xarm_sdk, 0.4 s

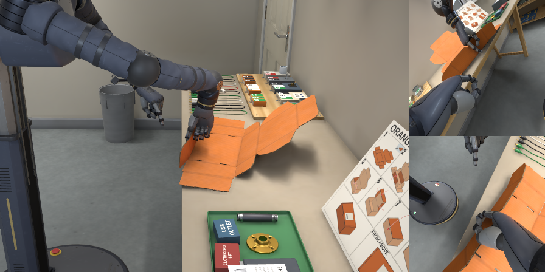R 495 -31 887, -23 -54 -81, -2 83 -55, 0, tips 33 78 95, 29 110 121, 6 40 64, -10 38 59, -22 38 54. L 339 231 865, 9 -7 -99, -81 58 -11, 0, tips 32 -78 95, 29 -110 121, 6 -40 64, -10 -37 59, -22 -37 55. Base. Camera 524 -1392 1505, 1 92 -40, 100 0 3
right.set_servo_cartesian([495.0, -30.6, 886.7, -145.5, -11.7, 173.4])
right.set_gripper_position(0)
right.move_thumb(32.8, 78.4, 94.8)
right.move_index(29.2, 110.0, 121.2)
right.move_middle(5.5, 40.2, 64.3)
right.move_ring(-9.7, 37.7, 59.0)
right.move_little(-21.8, 37.7, 54.5)
left.set_servo_cartesian([339.3, 231.3, 865.0, -173.8, -0.2, -125.5])
left.set_gripper_position(0)
left.move_thumb(32.3, -78.0, 94.6)
left.move_index(29.0, -109.8, 121.3)
left.move_middle(5.6, -40.4, 63.5)
left.move_ring(-9.8, -37.5, 59.0)
left.move_little(-22.0, -37.3, 54.6)
base.move(0.0, 0.0, 0.0)

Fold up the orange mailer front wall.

right.set_servo_cartesian([460.6, -31.3, 887.5, -145.7, -11.3, 173.5])
right.move_thumb(32.7, 78.7, 94.7)
right.move_index(28.5, 109.7, 121.2)
right.move_middle(5.5, 41.0, 64.3)
right.move_ring(-9.7, 37.6, 58.5)
right.move_little(-21.6, 37.7, 54.4)
left.set_servo_cartesian([339.3, 231.6, 864.9, -173.8, -0.2, -125.5])
left.move_thumb(32.2, -78.0, 94.5)
left.move_index(29.0, -109.9, 121.2)
left.move_middle(5.5, -40.0, 63.9)
left.move_ring(-9.8, -37.6, 58.9)
left.move_little(-21.8, -37.4, 54.6)
base.move(-0.1, 0.0, 0.0)
